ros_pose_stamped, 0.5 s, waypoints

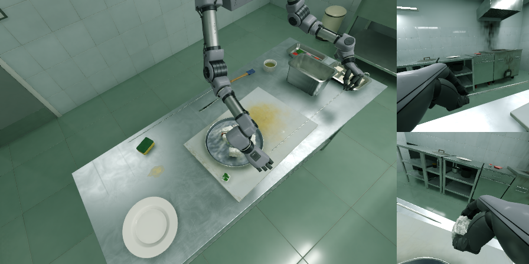R 596 -368 143, -1 39 -92, 100 2 0, 41, tips 15 18 124, 23 74 126, 5 74 125, -13 68 122, -33 69 109. L 587 274 164, 28 -59 -76, -94 0 -34, 0, tips 15 -39 125, 21 -50 126, 5 -48 124, -12 -43 56, -28 -41 51. Base. Camera 811 -794 1061, -49 25 -83, 59 80 -11
right_pose: {position: {x: 0.5961, y: -0.3679, z: 0.1430}, orientation: {x: -0.687, y: -0.699, z: -0.140, w: 0.143}}
right_gripper: {position: 0.0414}
right_thumb: {thumb_x: 0.0150, thumb_y: 0.0177, thumb_z: 0.1242}
right_index: {index_x: 0.0229, index_y: 0.0739, index_z: 0.1256}
right_middle: {middle_x: 0.0050, middle_y: 0.0744, middle_z: 0.1253}
right_ring: {ring_x: -0.0126, ring_y: 0.0678, ring_z: 0.1217}
right_little: {little_x: -0.0326, little_y: 0.0687, little_z: 0.1095}
left_pose: {position: {x: 0.5867, y: 0.2743, z: 0.1644}, orientation: {x: 0.625, y: -0.699, z: 0.332, w: 0.098}}
left_gripper: {position: 0.0000}
left_thumb: {thumb_x: 0.0149, thumb_y: -0.0394, thumb_z: 0.1246}
left_index: {index_x: 0.0207, index_y: -0.0504, index_z: 0.1255}
left_middle: {middle_x: 0.0050, middle_y: -0.0475, middle_z: 0.1239}
left_ring: {ring_x: -0.0118, ring_y: -0.0428, ring_z: 0.0561}
left_little: {little_x: -0.0279, little_y: -0.0408, little_z: 0.0512}
base: {forward: 0.0000, left: 0.0000, turn_left: 0.000}

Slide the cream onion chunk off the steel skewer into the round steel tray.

right_pose: {position: {x: 0.5961, y: -0.3700, z: 0.1431}, orientation: {x: -0.687, y: -0.699, z: -0.139, w: 0.142}}
right_gripper: {position: 0.0266}
right_thumb: {thumb_x: 0.0160, thumb_y: 0.0285, thumb_z: 0.1228}
right_index: {index_x: 0.0220, index_y: 0.0671, index_z: 0.1244}
right_middle: {middle_x: 0.0050, middle_y: 0.0701, middle_z: 0.1242}
right_ring: {ring_x: -0.0128, ring_y: 0.0683, ring_z: 0.1218}
right_little: {little_x: -0.0325, little_y: 0.0692, little_z: 0.1094}
left_pose: {position: {x: 0.5865, y: 0.2762, z: 0.1641}, orientation: {x: 0.625, y: -0.699, z: 0.334, w: 0.100}}
left_thumb: {thumb_x: 0.0169, thumb_y: -0.0523, thumb_z: 0.1202}
left_index: {index_x: 0.0207, index_y: -0.0467, index_z: 0.1236}
left_middle: {middle_x: 0.0050, middle_y: -0.0466, middle_z: 0.1235}
left_ring: {ring_x: -0.0117, ring_y: -0.0428, ring_z: 0.0561}
left_little: {little_x: -0.0275, little_y: -0.0402, little_z: 0.0507}
base: {forward: 0.0001, left: 0.0002, turn_left: 0.000}
